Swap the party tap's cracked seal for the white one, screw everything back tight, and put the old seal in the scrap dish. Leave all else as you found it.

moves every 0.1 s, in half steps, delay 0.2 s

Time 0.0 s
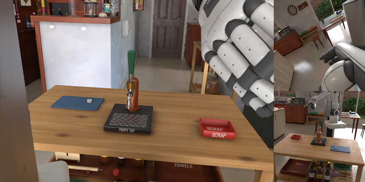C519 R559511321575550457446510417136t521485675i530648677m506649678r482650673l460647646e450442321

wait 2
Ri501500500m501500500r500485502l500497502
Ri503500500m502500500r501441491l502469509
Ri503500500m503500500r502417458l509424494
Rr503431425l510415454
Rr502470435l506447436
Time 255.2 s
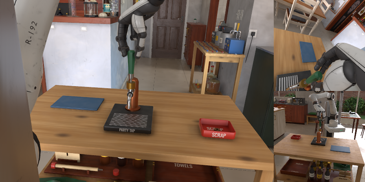C519 R497534460501600501424500565034t521539677i534594678m509594678r486557594l469555584e469468353

R498500499497432503500i500493500
R498500499497452503500t500505500i500498499m500495500
R498500499496480502500t500501500m499500500
R498500499t501511497i498491498m499496498r500500498l501500499
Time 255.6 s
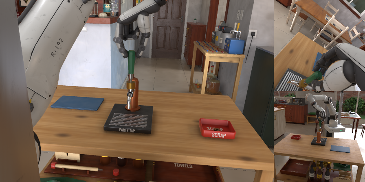C519 R497534461500600502402500517024t522544677i534589679m509590678r486557594l469555584e478481370

Rt502521493i498486496m499491496r500500496l501501496
Rr500500496
Rt502521493i498486496m500491497r500500496l501501496
R500498497500506500500t502525491i497484495m500490496r500500496l501501497
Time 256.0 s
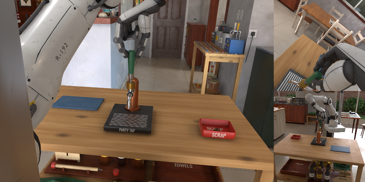C519 R497535461499600500401499513020t522546676i534588678m508587677r486557591l470556582e480485374

R498498496501530498500t503529490i497483495m500488495r500500496l501501497
R500498494500556497500t503528490r500501496l500501497
R498498496501572498500t503532488i496481493m499486494r500501496l500501497
R498496496503580500500t505536486i495480493m499485494r499501496l500501497
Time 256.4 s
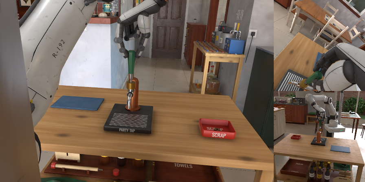C519 R497535461500600499404500528019t521546676i535587678m509587677r486557586l470557578e479482371

R500496494504582498500t505540484i495478492m499483493r499501496l500501497
R498496496503584497500t506540483l500501497
R498496496503580497500r500502498l500501498
R498496496503574497500
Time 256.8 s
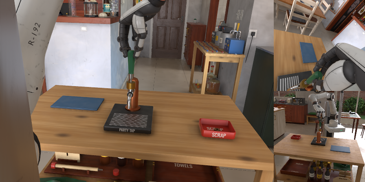C519 R497535460499600499436500577019t521547676i534587678m508586677r486559581l469559574e470469354

R497496497503568497500
R497496497503562497500r499502499
R497496497501560496500
R497496497500556497500
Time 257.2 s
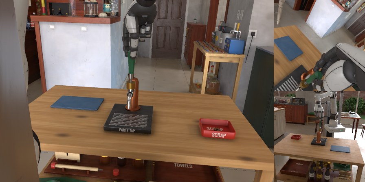C519 R497535460498600499485500599018t521547676i534587679m508586677r486560580l469560572e459462340

R496496499500552497500
R496496499500552497500
R496496499500552497500
R496496499500552497500
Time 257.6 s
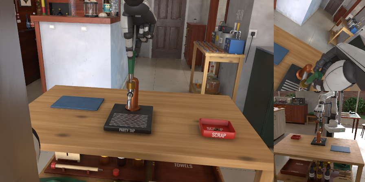C519 R497535460498600500527500596018t521547676i535587679m508587677r485561580l469560572e454460333

R496496499498554499500
R496496499497560497500
R497496500497566497500
R497496500498574499500
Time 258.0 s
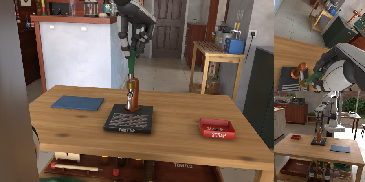C519 R497535460499600501564500577018t521547676i535587679m508587677r485561580l469560572e451460332

R497496500498584499500
R496496502497574497500i495477491
R497496500496538499500
R498496499497510500500
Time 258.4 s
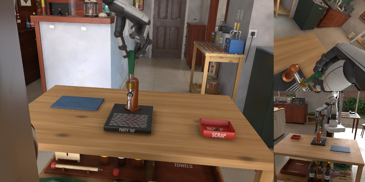C519 R496535460500600502596500530018t521547676i535587679m508587677r485561580l469560572e451462341

hold
hold
hold
R498496499499508502500
R498496499499518502500
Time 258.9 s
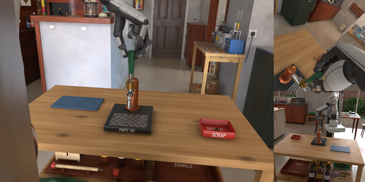C519 R496535460500600500598500520018t520547676i534587679m508587677r485561580l469560572e451463347

R498496499500522500500
R498496499500522500500
R498496499500520500500
R498496499499520502500
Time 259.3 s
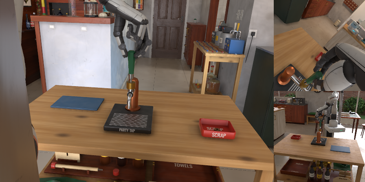C519 R496535461500600500600500508018t520547676i534587678m508587677r485561580l469560572e451464350

R500496497499522502500
R500496497499522502500
R497496497500522500500
R497496497500522500500
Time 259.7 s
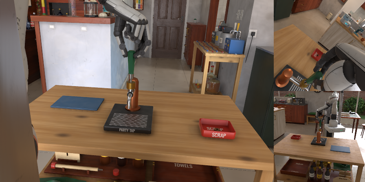C519 R496535461500600500600500493018t519547676i534587678m508587677r485561580l469560572e451466355

R500496497499522502500
R500496497499520502500
R498496496499522502500t510539484i496477491m500481492
R498496496500522500500
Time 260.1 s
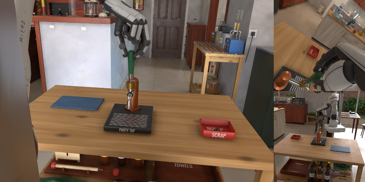C519 R496535461500600500597500477018t517547676i534586678m508588678r485561580l469560572e452469360

R498496496500522500500
R498496496499522502500t513539484m500481491
R500496497499516502500
R498496496500510503500
